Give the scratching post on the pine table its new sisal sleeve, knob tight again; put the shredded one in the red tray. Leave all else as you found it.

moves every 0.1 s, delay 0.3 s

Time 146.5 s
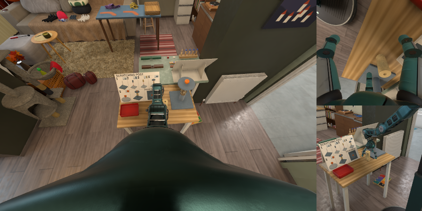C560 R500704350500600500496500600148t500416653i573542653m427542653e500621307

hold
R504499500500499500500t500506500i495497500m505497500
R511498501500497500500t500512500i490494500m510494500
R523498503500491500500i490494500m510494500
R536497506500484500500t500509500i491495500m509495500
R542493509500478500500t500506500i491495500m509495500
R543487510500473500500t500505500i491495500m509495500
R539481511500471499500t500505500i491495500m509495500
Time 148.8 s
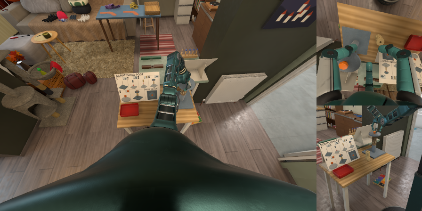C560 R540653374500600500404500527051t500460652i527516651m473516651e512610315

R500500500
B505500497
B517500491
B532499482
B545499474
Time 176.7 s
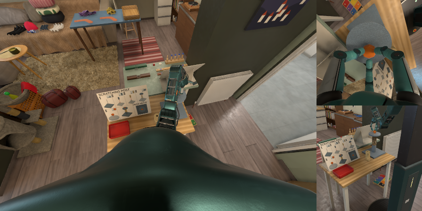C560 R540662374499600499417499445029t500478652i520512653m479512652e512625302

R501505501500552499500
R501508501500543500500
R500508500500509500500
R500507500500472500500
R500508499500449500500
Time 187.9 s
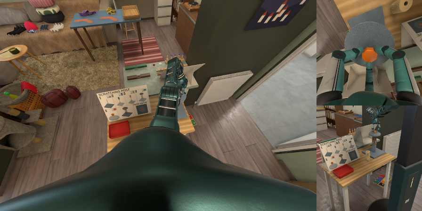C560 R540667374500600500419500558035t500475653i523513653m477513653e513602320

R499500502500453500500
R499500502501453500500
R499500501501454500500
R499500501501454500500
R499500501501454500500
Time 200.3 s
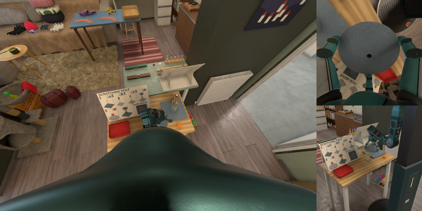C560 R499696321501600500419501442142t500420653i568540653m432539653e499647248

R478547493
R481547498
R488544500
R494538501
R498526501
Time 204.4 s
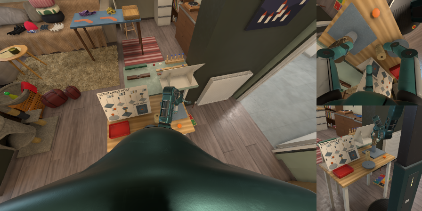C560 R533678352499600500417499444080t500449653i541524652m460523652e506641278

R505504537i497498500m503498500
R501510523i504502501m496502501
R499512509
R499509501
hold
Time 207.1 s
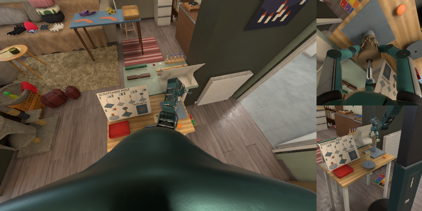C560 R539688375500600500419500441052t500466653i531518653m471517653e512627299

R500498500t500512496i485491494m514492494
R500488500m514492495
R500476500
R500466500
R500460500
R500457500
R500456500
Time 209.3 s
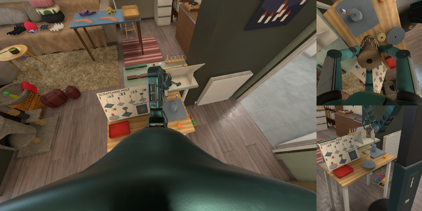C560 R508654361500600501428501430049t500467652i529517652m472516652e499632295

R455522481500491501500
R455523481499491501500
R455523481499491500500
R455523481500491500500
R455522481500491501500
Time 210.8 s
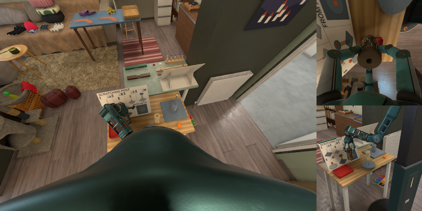C560 R434690331501600500469500405049t500467652i529517652m472516652e477641269

R473522488500497500500
R484518494500498501500
R494510497
hold
R501499500
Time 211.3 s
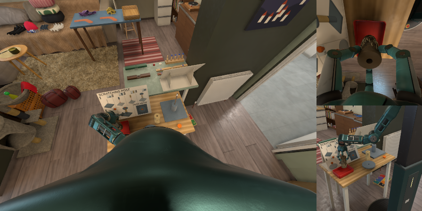C560 R415703323501600500477500403049t500467652i529517652m472516652e466637269

hold
R500501500
R500509500
R500518501
R501524501
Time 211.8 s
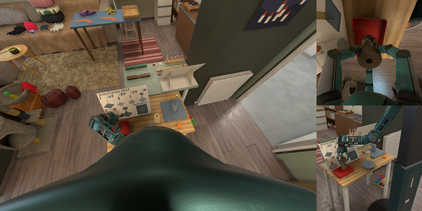C560 R414704322500600500478500403049t500467652i529517652m472516652e464636269

R500525500
R500519499
R500511500
R501505500
hold
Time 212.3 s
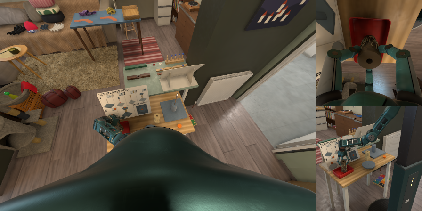C560 R414715322500600500477500403049t500467652i529517652m472516652e462634271

hold
hold
Rt500508498i490493497m510495497
R500500500500499500500t500503499i496498499m504498499
Rt500499500i501500500m499500500
R500499500t500499500m499501500
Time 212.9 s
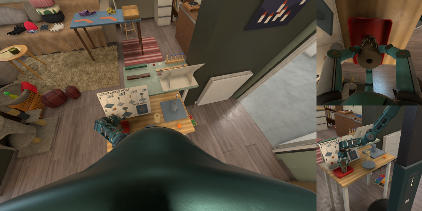C560 R414717323500600500478500403049t500467652i529517652m472516652e461633272

R500490500t500498500i501501500m498501500
R501480500500501500500t500498500i502501500m498501500
R505477501500502500500t500494500i505503500m495503500
R512480503500503500500t500491500i508505500m491505500
R525484507499505500500t500492500
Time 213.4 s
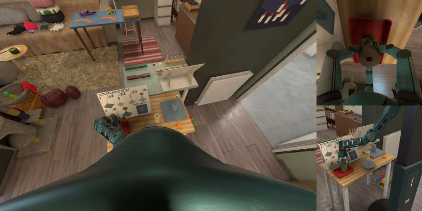C560 R415714323500600500478500402054t500465653i531518653m470517652e462634271

R538488511499507500500
R546492513500510499500
R549494513500512499500t500499500
R550495513500513500500
R551496513500514500500
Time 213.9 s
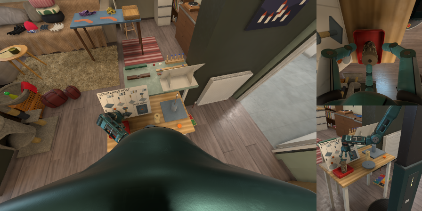C560 R427705326499600500469500405073t500456653i539522653m461522652e471639268

R550497513500514499500
R550498514500515499500
R550498514500515499500
R550498514500515499500
R550499513500514499500
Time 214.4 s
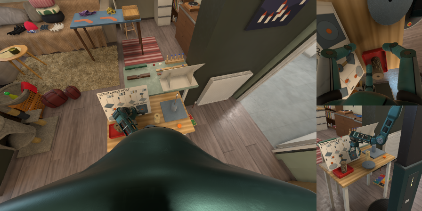C560 R454703333499600500446499416074t500455652i539523652m461523652e484643266

R550499514501513499500
R550500514501512499500
R548501513500511499500
R542504512500509500500
R533507510500506500500
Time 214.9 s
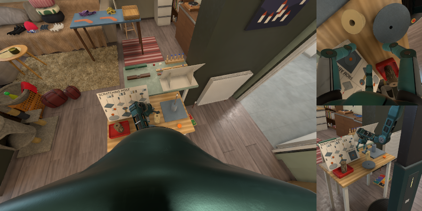C560 R481702340499600500426500433074t500455652i539523652m461523652e491644266

R520510505500503499500
R508511502
R502508500
hold
hold
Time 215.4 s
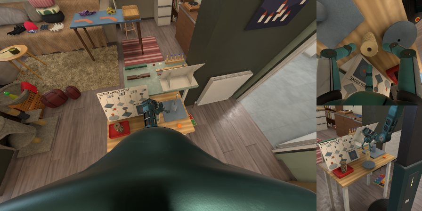C560 R499706345499600499418499442074t500455652i539523652m461523652e495644270

hold
R498507500t500501500i499499500m501500500
R497514500t500505499i494497499m505497499
R498517500t500502500i498499500m502499500
R499518501t500503500i497498500m503498500
R500517500t500507499i492495499m508495499
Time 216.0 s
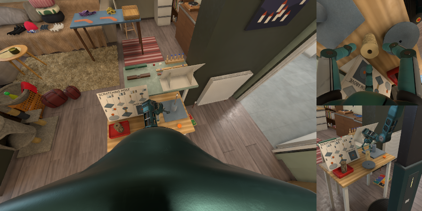C560 R499708345500600500418500442074t500455652i539523652m461523652e496644270

R500514500t500502500i497498500m502499500
R500508500t500499500i501501500m499501500
Rm496502501
hold
hold
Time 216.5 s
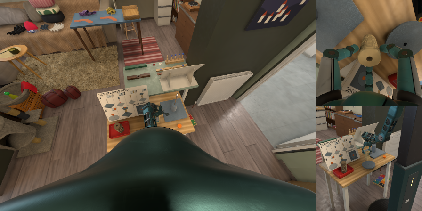C560 R498717345500600500418500442058t500462652i532518652m468518652e495643272

Rt500502500i498499500m502499500
Rt500504500i496498500m504497500
hold
Rt500504500i496498500m504497500
Rt500504500i496498500m504497500
Rt500504500i496498500m504497500
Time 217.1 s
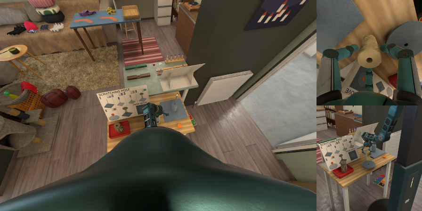C560 R498718345500600500418500442060t500461652i533519652m467519653e495643272

Rt500501500i501500500m504498500
Rt500499500m504497500
Rt500502499i497498499m503498499
Rt500507498i491495497m508496497
Rt500512497i486492496m512493495
Rt500512497i486492496m513492495
hold
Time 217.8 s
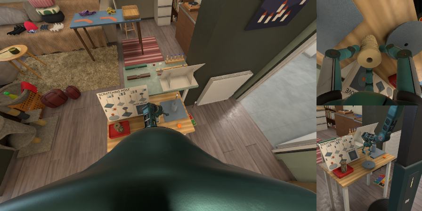C560 R498718345500600500418500442052t500465652i530518652m473516652e495643272

hold
R500488500
R502474501
R507461504
R513454508
R518451512
R520451515
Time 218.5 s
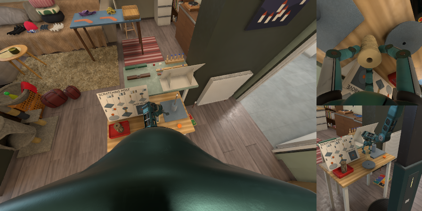C560 R499713345500600500418500442050t500466652i530517652m473516652e495643271

R520451517
R518451518
R518451517
R517451517500499500500
R518450518
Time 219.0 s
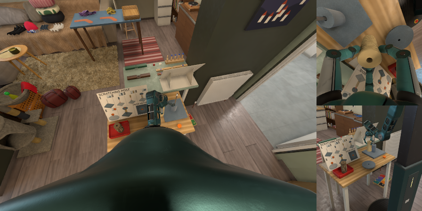C560 R508687352500600500418500442050t500466652i530517652m473516652e498641277

R519451518i487491495m512492495
R521453519i487491495m512492495
R524456520i487491495m512492495
R530460521i487491495m512491495
R534467521i487491495m512491495
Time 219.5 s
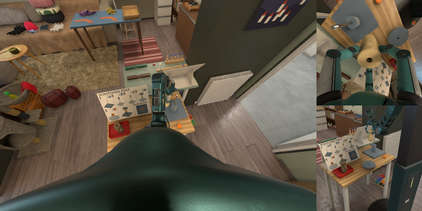C560 R518661361500600500419500441050t500466652i530517652m473516652e501634292

R535479519i487491495m512491495
R532493516i487491495m512491495
R521504510i487491495m512491495
R509510504i487491495m512491495
R501508500i487491495m512491495
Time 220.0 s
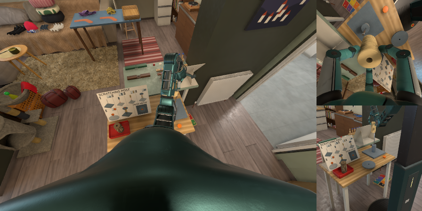C560 R534642372500600500419499442050t500466652i530517652m473515652e510620307

Ri487491495m512491495
Ri487491495m512491495
Ri487491495m511491495
Ri487491495m511491495
R500501500i487491495m511491495
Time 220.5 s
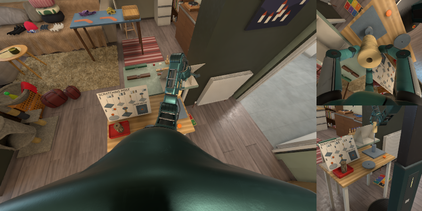C560 R539645374500600500419500442050t500466652i530517652m473515652e513619307

R500503500i487490495m511491495
R499504500i487490495m511491495
R499504500i487490495m511491495
R500504500i487490495m511491495
R500504499i487490495m511490495
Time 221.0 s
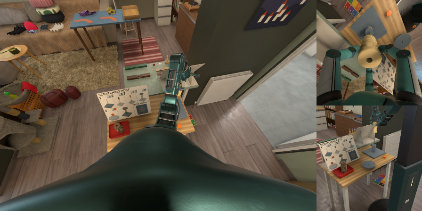C560 R539646374500600500419500441049t500466652i530517652m473515652e513619307

R500503499i488490495m511490495
Ri488490495m511490495
R500499500i488490495m511490495
Ri488490495m511490495
Ri488490495m511490495
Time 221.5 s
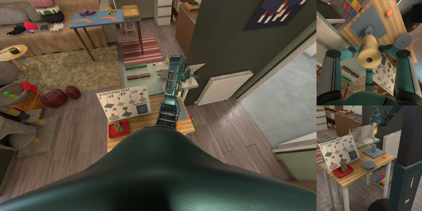C560 R539648374500600500419500441049t500466652i530517652m473515652e513620306

Ri488490495m511490495
R500505500i488490495m511490495
R500516500i488490495m511490495
R500529500i488490495m511490495
R500540500i488490495m511490495
R500548499i488490495m511490495
R500551499i488490495m510490495
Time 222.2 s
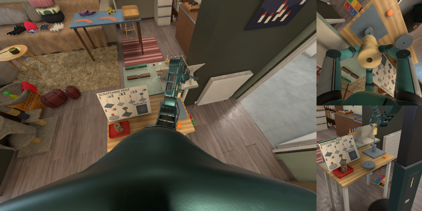C560 R539653375500600500419500441049t500466652i530517652m473515652e513621306

R500549499i488490495m510490495
R500544500i488490496m510490496
R500535500i488490496m510490496
R499523500i488490496m510490496
R499511500i488489495m510490495
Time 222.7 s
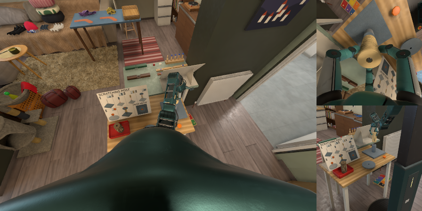C560 R539679374500600499419499441049t500466652i530517652m473515652e512626300

R500504499i488489495m510490495
Ri488489495m510490495
Ri488490496m510490496
Ri488490496m510490496
R500501500500499500500t500506499i494495498m505495498
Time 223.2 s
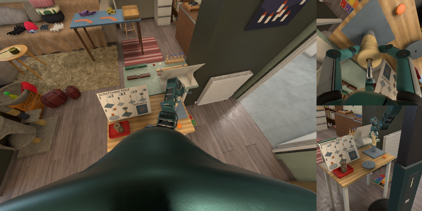C560 R539688375500600500419500441049t500466652i529517652m473516652e511627300

Rt500499500i499500500m501500500
R500501500i501500500m499500500
Rt500498500i501501500m499501500
R500496500t500498500i502501500m498501500
R500488500t500497500i502501500m498501500
R501482500t500492500i507504500m491505500
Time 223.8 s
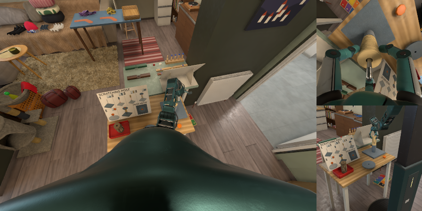C560 R539688375500600500419500441053t500464652i531518652m472516652e511627300

R501480498t500487500i512507500m487508500
R502483490t500483500i515509500m483510500
R503490479t500482500i517510500m483510500
R502497470500501500500t500482500i517510500m483510500
R498504463t500482500i517510500m483510500
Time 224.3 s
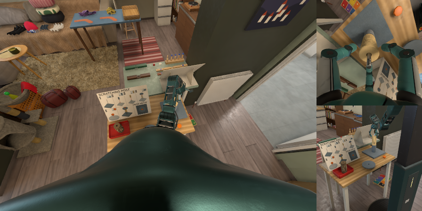C560 R540680374500600500419500441074t500454652i539523652m462522652e511628299

R492510461499501500500t500481500i516509500m483510500
R485515463t500481500i516509500m484509500
R479519467500501500500t500483497i516509497m484509497
R474522471500502500500t500485494i514508494m486508494
R471523475t500491495
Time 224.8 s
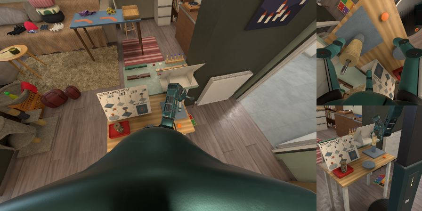C560 R538681356500600500419500442133t500424653i564537653m436537653e509637285

R470523477
R469523478t500498499
R468523479499501501500
R467523480
R468523481500500500500
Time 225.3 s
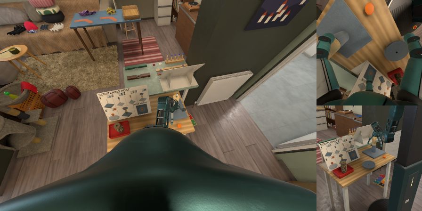C560 R523693341500600501418501443148t500407647i581546647m420546647e503644267

R468523480
R468523479
R469523479
R469524479500499501500
R470525478
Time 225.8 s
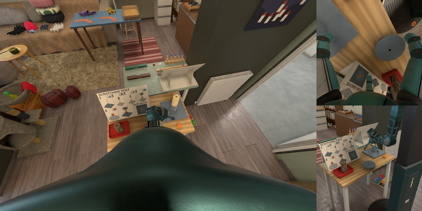C560 R506706331501600500417501444148t500406647i581547647m419547647e499647256

R471525478
R475526479
R480527482499499501500
R487524487
R494519494
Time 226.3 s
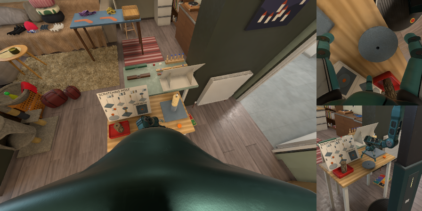C560 R489719319500600501418501443148t500406647i581547647m419547647e499647249

R498513498500500500500
R499506500
hold
hold
R500506501t500504503i498499502m502499502
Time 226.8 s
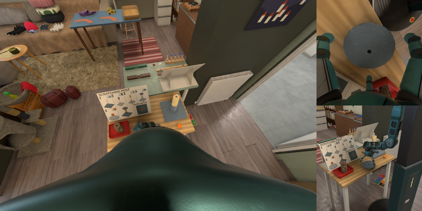C560 R484729314500600500418500442148t500406647i581547647m419547647e498647249

R499513501t500505502i497498501m503498501
R499515501t500508504i492495504m508495504
R499513500t500501500i499499501m502499501
R500508500t500503501i495497503m505497503
Rt500506502i491495504m509495504
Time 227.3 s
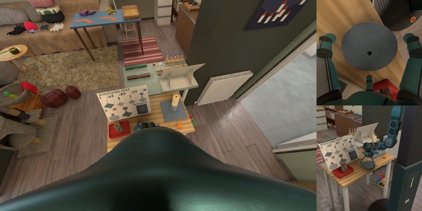C560 R484733315500600500418500442148t500410649i579545648m421545648e497647251

Rt500499500i499499501m500500501
Rt500496499i504502498m496503498
Ri507504497
hold
Rt500506502i499499501m502499501
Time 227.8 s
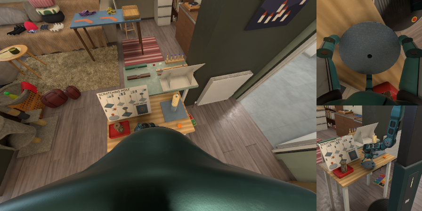C560 R484736315500600500418500442148t500414651i572542652m428542652e496647253

Rt500511503i496498503m503498503
hold
Rt500503501i496498502m504498502
Rt500497500i494497501m506496501
Rt500492498
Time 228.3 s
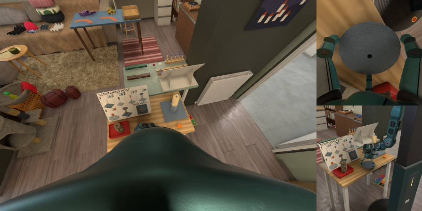C560 R484736315500600500418500442148t500418652i575543651m425544651e496647253

Ri496498500m504498500
Rt500501500i499500500m501500500
Rt500508503i495497502m505497502
Rt500512504i490494504m510494504
Rt500511503i487493504m513493504
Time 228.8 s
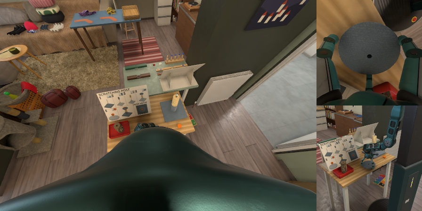C560 R484736315500600500418500442148t500413651i570540652m430540652e496647253

hold
Ri488493503
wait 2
R500488500
R501476502
R506464507
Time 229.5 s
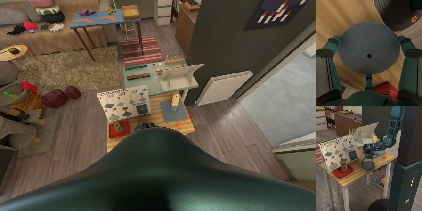C560 R484736315500600500418500442142t500420653i568539653m432539654e496647253

R512457512
R518455518500501500500
R523458523
R526460526500501500500
R527460526
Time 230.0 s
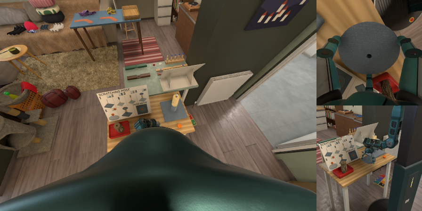C560 R488719318500600500418500443142t500420653i568539653m432539654e498647249

R527461525
R528461525500501499500
R528461525
R528461525
R527461526
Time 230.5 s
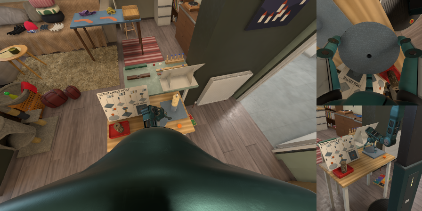C560 R502698331499600500417499444142t500420653i568539653m432539654e498647255

R527461526500499500500
R527462527
R528463528500499500500
R528466531501499499500
R528469533501498499500
